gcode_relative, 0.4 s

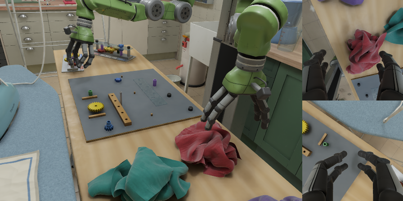R 683 -54 101, 27 18 -95, 58 -82 1, 26, tips 18 -21 147, 18 21 146, -18 21 147, -18 -21 147. L 377 536 122, 0 0 -100, 95 -32 0, 126, tips 18 74 147, 18 -74 147, -18 -74 147, -18 74 147. Base. Camera 787 893 454, -37 -79 -49, -91 40 4

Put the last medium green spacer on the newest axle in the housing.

T1 G91 G1 X-6.6 Y80.6 Z-11.3 A-2.6 B3.4 C18.6 S25.7
